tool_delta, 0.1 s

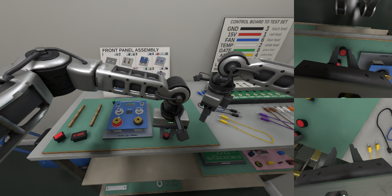R 239 298 278, 0 100 0, 73 0 68, 42. L 76 350 221, 0 100 0, -99 0 11, 25. Base. Camera 377, 0 60 80, 100 0 0

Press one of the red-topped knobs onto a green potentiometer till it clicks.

L500501486500500500491
